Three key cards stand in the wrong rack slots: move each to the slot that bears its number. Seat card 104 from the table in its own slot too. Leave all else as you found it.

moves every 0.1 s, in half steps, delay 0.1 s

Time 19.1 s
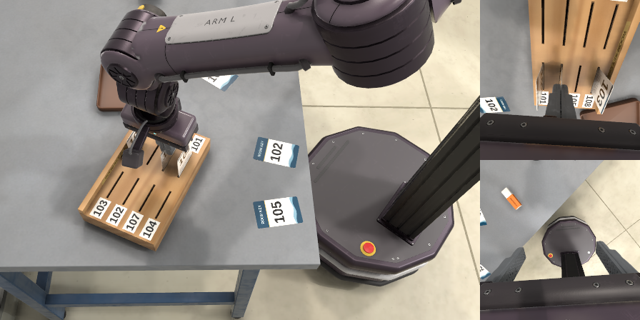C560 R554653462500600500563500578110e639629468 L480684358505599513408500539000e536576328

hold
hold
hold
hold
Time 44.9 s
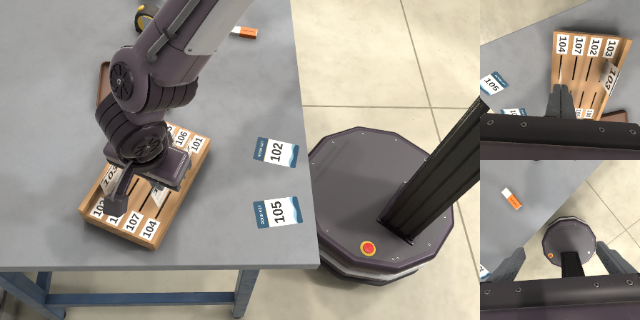C560 R553653462500600500563500578110e639629468 L479673334505599513408500539000e523542341

Le516518473
Le516518475
Le514520477
Le515520479
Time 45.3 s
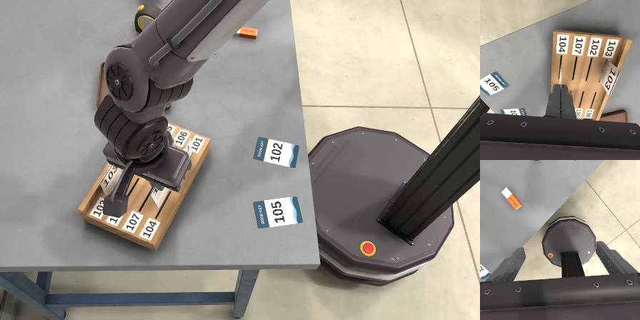C560 R553653462500600500563500578110e639629468 L479673334505599513408500539000e527544335

Le515522479
Le517526479
Le515526481
Le513524483
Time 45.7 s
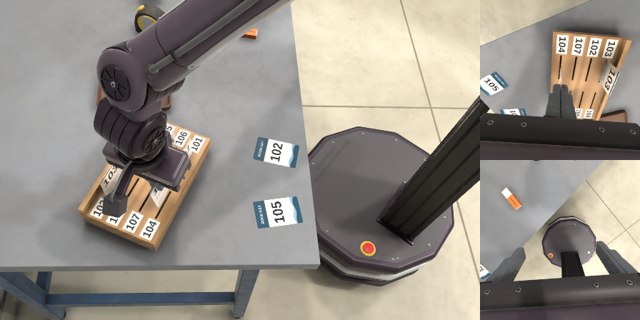C560 R553653462500600500563500578110e639629468 L479673335505599513408500539000e531549330

Le514524485
Le512522488
Le512520490
hold
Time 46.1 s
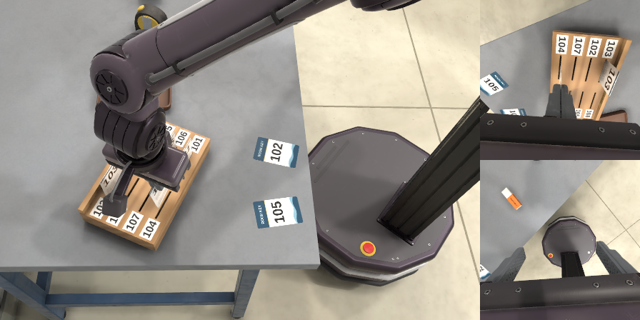C560 R553653462500600500563500578110e639629468 L479673335505599513408500539000e534553327

Le507514493
hold
L504500501
L506504499
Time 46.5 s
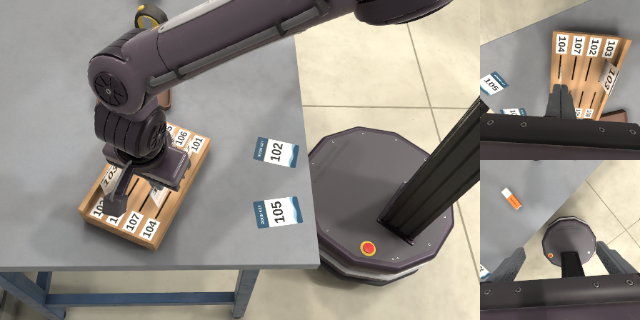C560 R553653462500600500563500578110e639629468 L479673335505599513408500539000e535555326

L506506499
L506506499
L506508501
L504506501
